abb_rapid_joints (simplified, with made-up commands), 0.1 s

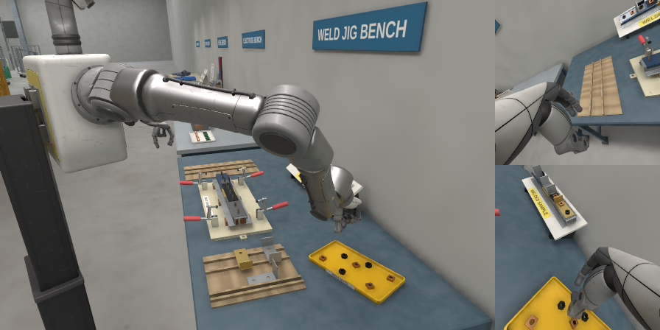R joints 53 77 -100 88 10 -9 91, 625 -483 98, 2 1 -100, 99 15 2, 6, tips 17 31 122, 19 60 124, 7 47 80, -11 43 71. L joints -9 81 -20 122 35 -45 57, 493 500 187, 0 0 -100, -100 -8 0, 50, tips 13 -18 134, 26 -83 136, 7 -84 136, -11 -44 71. Torso joints 916. Base. Camera -136 -964 649, 58 73 -36, 77 -63 -3
T_ROB_R: MoveAbsJ [52.8,76.7,-100.5,88.0,10.1,-9.2,90.7], v10, fine, tool0;
T_ROB_R: g_MoveTo 5.7;
T_ROB_R: Set_thumb [16.5,31.5,122.1];
T_ROB_R: Set_index [19.1,59.9,124.1];
T_ROB_R: Set_middle [7.0,46.9,80.0];
T_ROB_R: Set_ring [-10.7,43.1,71.3];
T_ROB_L: MoveAbsJ [-8.9,81.4,-20.0,122.0,34.5,-45.3,56.8], v10, fine, tool0;
T_ROB_L: g_MoveTo 49.7;
T_ROB_L: Set_thumb [13.2,-17.7,134.3];
T_ROB_L: Set_index [26.0,-83.4,135.6];
T_ROB_L: Set_middle [6.9,-83.8,135.6];
T_ROB_L: Set_ring [-10.7,-43.7,71.3];
Set_torso [915.7];
Set_base [0.0,0.0,0.0];

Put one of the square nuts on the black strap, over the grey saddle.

T_ROB_R: MoveAbsJ [51.9,76.5,-101.5,78.3,12.9,-0.3,87.9], v400, fine, tool0;
T_ROB_R: g_MoveTo 0.0;
T_ROB_R: Set_thumb [17.5,36.5,122.1];
T_ROB_R: Set_index [20.1,54.9,123.1];
T_ROB_R: Set_middle [7.0,47.0,80.2];
T_ROB_R: Set_ring [-10.8,43.6,70.6];
T_ROB_L: MoveAbsJ [-8.8,81.4,-20.0,122.0,34.5,-45.4,56.7], v10, fine, tool0;
T_ROB_L: g_MoveTo 49.5;
T_ROB_L: Set_thumb [12.7,-18.0,134.3];
T_ROB_L: Set_middle [6.9,-84.3,135.6];
T_ROB_L: Set_ring [-10.3,-43.3,70.6];
